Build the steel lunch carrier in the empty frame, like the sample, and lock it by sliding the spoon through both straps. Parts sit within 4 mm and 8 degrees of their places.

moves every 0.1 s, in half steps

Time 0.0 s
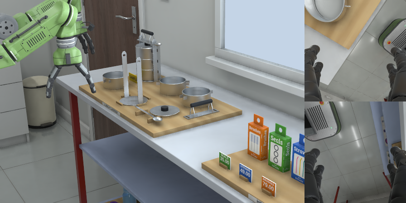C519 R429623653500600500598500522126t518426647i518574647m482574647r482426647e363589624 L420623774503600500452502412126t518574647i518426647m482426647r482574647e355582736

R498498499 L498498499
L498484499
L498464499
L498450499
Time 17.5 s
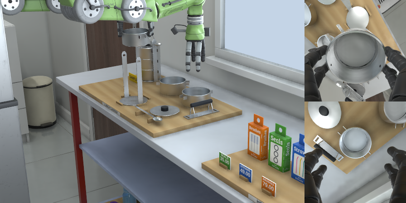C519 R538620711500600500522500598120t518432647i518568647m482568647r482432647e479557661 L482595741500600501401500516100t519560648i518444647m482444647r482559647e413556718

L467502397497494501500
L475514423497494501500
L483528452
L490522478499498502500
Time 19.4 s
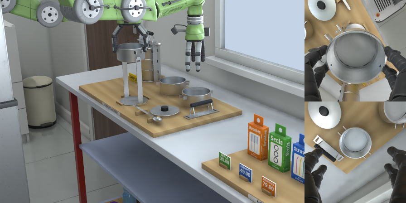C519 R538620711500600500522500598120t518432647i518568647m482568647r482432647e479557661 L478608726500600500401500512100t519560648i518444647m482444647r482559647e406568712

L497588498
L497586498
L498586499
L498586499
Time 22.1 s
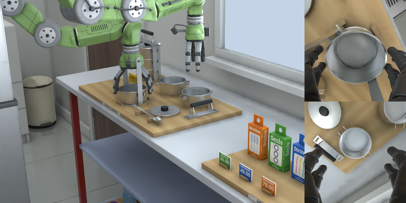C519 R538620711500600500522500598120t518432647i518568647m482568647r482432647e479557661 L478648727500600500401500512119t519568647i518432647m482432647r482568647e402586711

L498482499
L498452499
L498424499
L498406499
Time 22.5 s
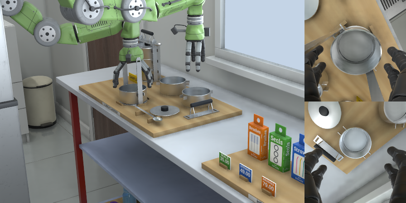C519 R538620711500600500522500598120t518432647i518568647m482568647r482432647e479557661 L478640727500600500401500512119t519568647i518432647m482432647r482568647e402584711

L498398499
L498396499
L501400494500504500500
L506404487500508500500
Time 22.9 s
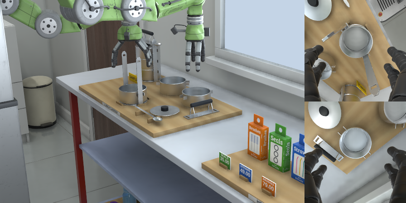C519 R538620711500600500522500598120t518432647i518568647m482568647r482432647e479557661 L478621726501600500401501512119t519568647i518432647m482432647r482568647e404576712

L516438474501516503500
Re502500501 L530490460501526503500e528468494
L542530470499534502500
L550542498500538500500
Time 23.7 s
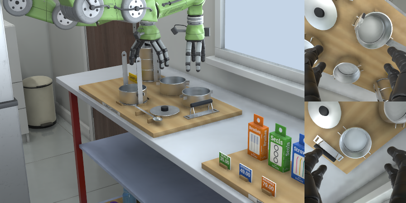C519 R538620711500600500522500598120t518432647i518568647m482568647r482432647e479557661 L496623729499600500417499555119t519568647i518432647m482432647r482568647e421570715

L558540562499538497500
L558540562501538498500
L558540562502538497500
L559538560500538496500
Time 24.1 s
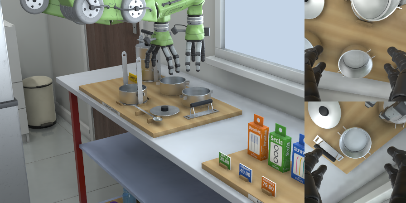C519 R538620711500600500522500598120t518432647i518568647m482568647r482432647e479557661 L507630740499600500432499574119t519568647i518432647m482432647r482568647e434567721

L549534554499532497500
L537526542501524498500
L524516526502516497500
L510506511
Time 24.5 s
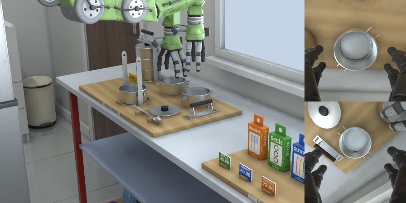C519 R539620711500600500522500598120t518432647i518568647m482568647r482432647e479557661 L518637750499600500450500587119t519568647i518432647m482432647r482568647e445561727

L499500502
hold
hold
hold
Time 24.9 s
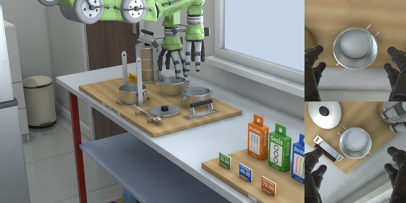C519 R538620711500600500522500598120t518432647i518568647m482568647r482432647e479557661 L518637750500600500451500587119t519568647i518432647m482432647r482568647e445561727

L497514501
L497530501
L496542500
L496542500500500500500
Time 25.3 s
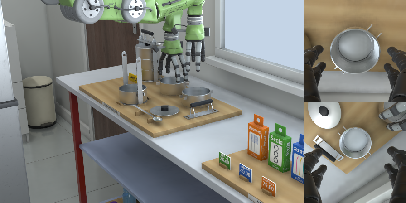C519 R538620711500600500522500598120t518432647i518568647m482568647r482432647e479557661 L518642751500600500451500587119t519568647i518432647m482432647r482568647e446562728

L496536500
L497524498
L497512498
hold
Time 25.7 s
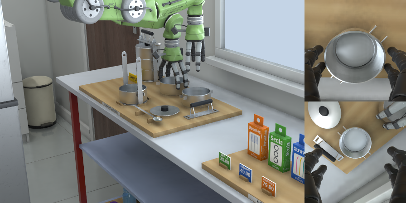C519 R538620711500600500522500598120t518432647i518568647m482568647r482432647e479557661 L518649751500600500451500587119t519568647i518432647m482432647r482568647e448562728

hold
hold
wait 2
Lt500494500i500504500m500506500r500495500
Lt500488500i500510500m500511500r500489500
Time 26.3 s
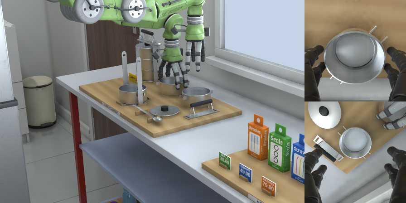C519 R538620711500600500522500598120t518432647i518568647m482568647r482432647e479557661 L518649751500600500451500587114t519564647i518435647m482435647r482566647e448562728

Lt500488500i500511500m500512500r500489500
Lt500492500i500510500m500512500r500489500
Lt500502500i500499500m500502500r500499500
Lt500501501i500504501m500507501r500495501
Lt500497502i500510502m500512502r500489502
Lt500494502i500514502m500515502r500486502
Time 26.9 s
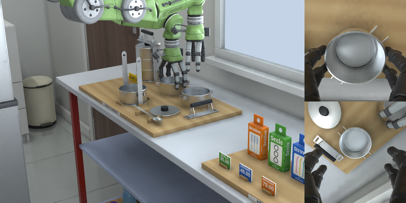C519 R538620711500600500522500598120t518432647i518568647m482568647r482432647e479557661 L518649751500600500451500587102t519560647i518442648m482442647r482559647e448562728

L495480497500502500500i500512501
L491450495500506500500i500510501r500485501
L480426487500514500500m500512501
L460416477500526500500
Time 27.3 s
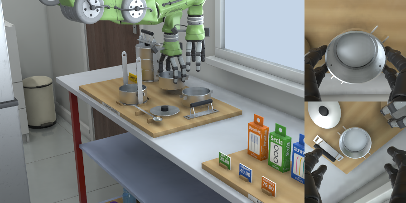C519 R539620711500600500522500598120t518432647i518568647m482568647r482432647e479557661 L517641750500600500455500589100t519560648i518443648m482444647r482559647e443563727

L446414469500534500500
L444414465500538500500
L447416465499538502500
L447418467499538502500
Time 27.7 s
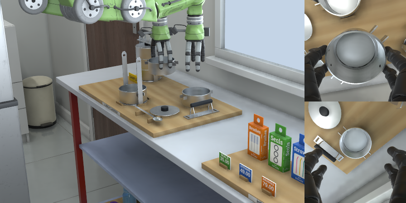C519 R538620711500600500522500598120t518432647i518568647m482568647r482432647e479557661 L506624743501600500479500598100t519560648i518443648m482444647r482559647e431565721

L447418467499538502500
L447418467499538502500
L446416466501538503500
L444418465501540503500
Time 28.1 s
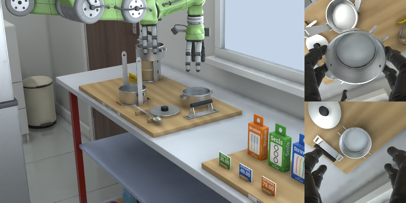C519 R538620711500600500522500598120t518432647i518568647m482568647r482432647e479557661 L497609738501600500502500600100t519560648i518443648m482444647r482559647e421560717

L440434463501538503500
L435460460499538502500e452488482
L435486460498534503500e451508481
Re503492502 L444506465498528503500e457520485
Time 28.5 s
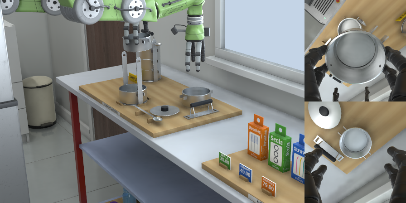C519 R538620711500600500522500598120t518432647i518568647m482568647r482432647e479558661 L482598730501600500532499595100t519560648i518443648m482444647r482559647e409558713

L461510476501518503500e470516488
Le487508494
hold
L498500499499500502500
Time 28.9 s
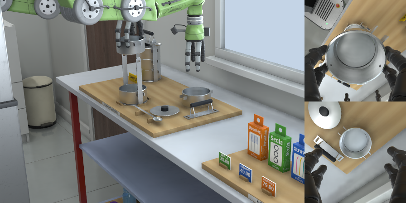C519 R538620711500600500522500597120t518432647i518568647m482568647r482432647e479557661 L478599727500600501539499592100t519560648i518443648m482444647r482559647e405560712

hold
L497500498
L496504495
L496516495
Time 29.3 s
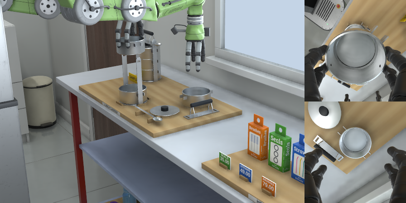C519 R538620711500600500522500598120t518432647i518568647m482568647r482432647e479557661 L478600726500600500539500592100t519560648i518443648m482444647r482559647e405560712

L498534496
L498554499
L498570499
L497578498
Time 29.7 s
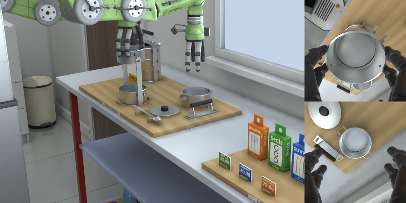C519 R538620711500600500522500598120t518432647i518568647m482568647r482432647e479557661 L477610726499600500539500592100t519560648i518443648m482444647r482559647e404567712

L497578498
L497578498
L498578499
L498568499
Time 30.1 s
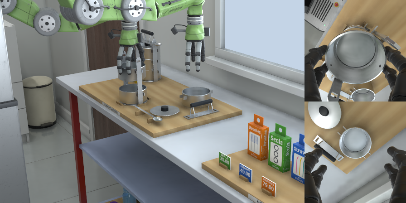C519 R538620711500600500522500598120t518432647i518568647m482568647r482432647e479557661 L477627726499600500539500592100t519560648i518443648m482444647r482559647e403576711

L497550498
L497532498
L498520499
L498510499501502498500
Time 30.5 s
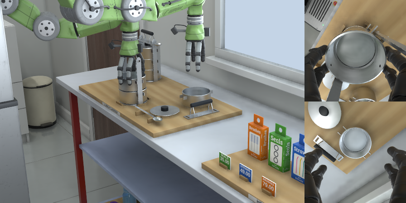C519 R538620711500600500522500598120t518432647i518568647m482568647r482432647e479557661 L477635726499600500539500592100t519560648i518443648m482444647r482559647e402580711

L498504499
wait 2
Lt500497500i500505500m500506500r500492501
Lt499500500i500500501m500500501r500500501
Lt500501500i500499500m500499500r500501500
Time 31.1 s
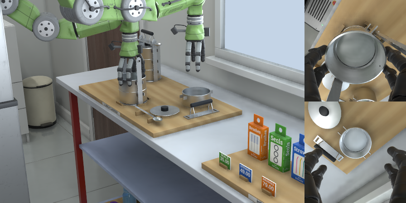C519 R538620711500600500522500598120t518432647i518568647m482568647r482432647e479557661 L477636726500600500540500592101t519560648i518443648m482443647r482559647e402580711

Lt500502500i500499500m500499500r500502500
Lt500502500i500498500m500498500r500502500
Lt500503500i500497500m500497500r500503500
Lt500506500i500492500m500492500r500507500
Lm500492500
Lt500504499i500495499
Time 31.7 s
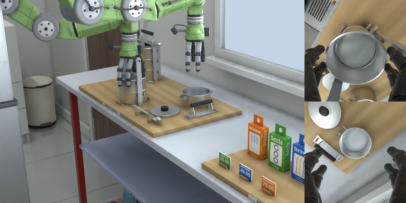C519 R538620711500600500522500598120t518432647i518568647m482568647r482432647e479557661 L477637726500600500540500592118t519567648i518434648m482433647r482568647e401580711

Li500498499
hold
hold
R498510499500498500500 Li500499500
R498532499500494500500e503500502 Le503510502
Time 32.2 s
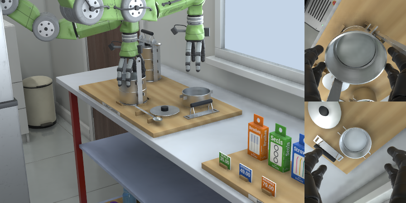C519 R538621711500600500522500598120t518432647i518568647m482568647r482432647e479557661 L477636726500600500540500592120t519568647i518433647m482432647r482568647e401580711

R498552499500492500500 L498484499
R498564499500490500500 L498458499
R500562500500490500500 L498432499
R498552499500492500500 L498416499
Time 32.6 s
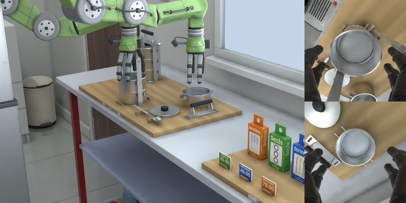C519 R539633711499600499515501599120t518432647i518568647m482568647r482432647e480559662 L477629726500600500540499592121t519568647i518432647m482432647r482568647e402579711

R498532499501494498500 L497408501
L498406503
L492418521
L481438549
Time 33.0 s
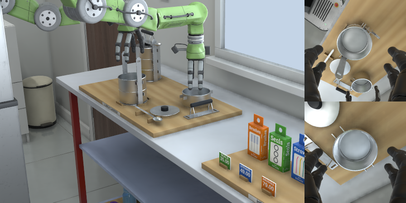C519 R539637711500600500512500599120t518432647i518568647m482568647r482432647e480561662 L477610728501600500540499592121t519568647i518432647m482432647r482568647e404570712

L471462574
L466478589
L464488593
L464492593
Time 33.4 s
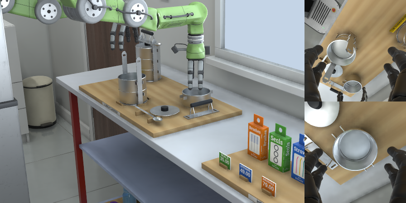C519 R539637711500600500512500599120t518432647i518568647m482568647r482432647e480561662 L472605743500600500540500592121t519568647i518432647m482432647r482568647e403565716

L466506589
L468526582
L472540568
L480540551
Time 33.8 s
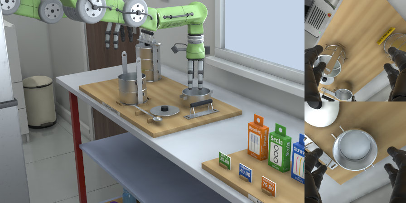C519 R539637712500600500512500599120t518432647i518568647m482568647r482432647e480561662 L464609763500600500540500592121t519568647i518432647m482432647r482568647e403566721

L487528532
L493512512
hold
hold
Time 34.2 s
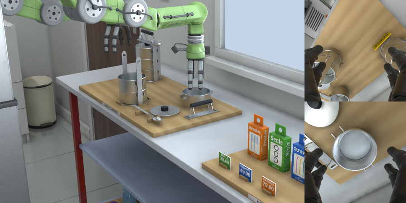C519 R539637712500600500512500599120t518432647i518568647m482568647r482432647e480561662 L463613767500600500540500592121t519568647i518432647m482432647r482568647e403568722

hold
hold
hold
hold
L501498498
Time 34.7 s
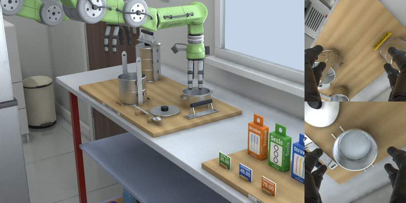C519 R539637712500600500512500599120t518432647i518568647m482568647r482432647e480561662 L463613767500600500540500592121t519568647i518432647m482432647r482568647e402568722

hold
hold
L497500498
R498502496e505486503
R499514497e507490504 Le502494501
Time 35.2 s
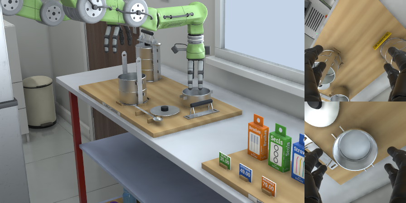C519 R539637712500600500512500599120t518432647i518568647m482568647r482432647e480560662 L463613767500600500540500592121t519568647i518432647m482432647r482568647e403568722

R498528499502498501500
R497542498
R499544497
R499538497
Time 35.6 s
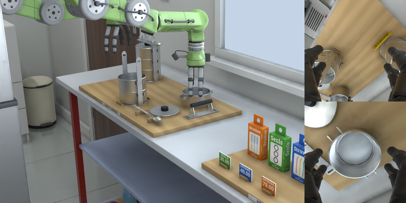C519 R539646711499600500512500599120t518432647i518568647m482568647r482432647e482561663 L463613767500600500540500592121t519568647i518432647m482432647r482568647e402568722

R498524499
R498510499
hold
hold
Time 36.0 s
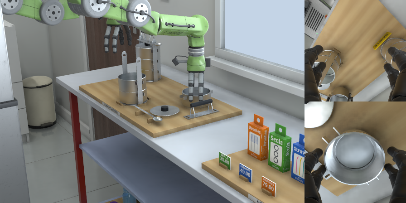C519 R539649712499600500512500599120t518432647i518568647m482568647r482432647e483561664 L463613767500600500540500592121t519568647i518432647m482432647r482568647e402568722

hold
Rt500506500i500495500m500495500r500505500 Lt500494500i500505500m500505500r500495500
Rt500511500i500489500m500489500r500511500 Lt500488500i500510500m500510500r500490500
Rt500511500i500489500m500489500r500511500 Lt500488500i500511500m500511500r500489500
Rt500508500i500489500m500489500r500511500 Lt500492500i500510500m500510500r500490500
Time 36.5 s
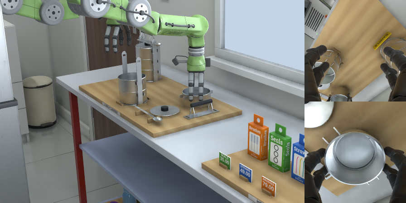C519 R539649712499600500512500599102t518441647i518559647m482559647r482441647e483561664 L463613767500600500540500592102t519558647i518441647m482441647r482559647e402568722

Rt500496500i500499500m500499500r500501500 Lt500495500i500511500m500511500r500490500
Rt500499501i500494502m500493502r500506502 Lt500496500i500511500m500511500r500489500
Rt500504502i500488502m500488502r500512502 Lt500495500i500511500m500511500r500489500
Rt500507501i500487502m500487502r500514502 Lt500494500i500511500m500511500r500489500
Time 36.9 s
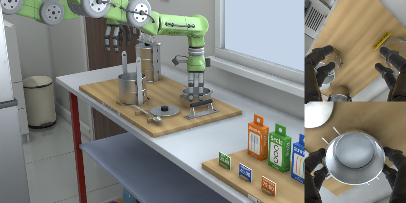C519 R539649712499600500512500599103t518439648i518558647m482558647r482441647e483561664 L463613767500600500540500592085t519553647i518451647m482451647r482549647e402568722

Lt500492500i500511500m500511500r500489500
Lt500492500i500511500m500511500r500489500
Rr500515501 Lt500491500i500505500m500505500r500495500
Lt500492500i500505500m500505500r500495500
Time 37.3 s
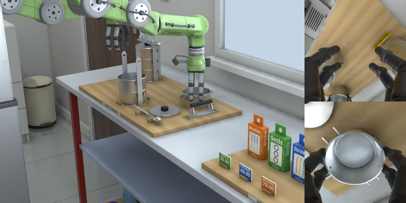C519 R539649712499600500512500599100t518440648i518556648m482556648r482441647e483561664 L463613767500600500540500592062t519543647i518465647m482465647r482536647e402568722

Li500501500m500501500r500499500
Rr500514501 Li500508499m500508499r500492499
Lt500498500i500501500m500501500r500498500
Li500502499m500502499r500498499
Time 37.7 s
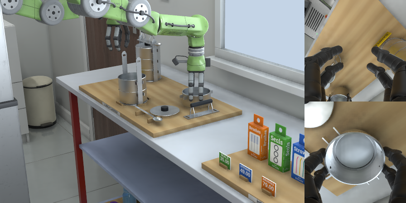C519 R539649712500600500512500599100t518440648i518557648m482557648r482441647e483561664 L463613767500600500540500592052t519537647i518469647m482469647r482531647e402568722

Lt500494499i500505499m500505499r500495499
Lt500497500i500499500m500499500r500502500
hold
hold
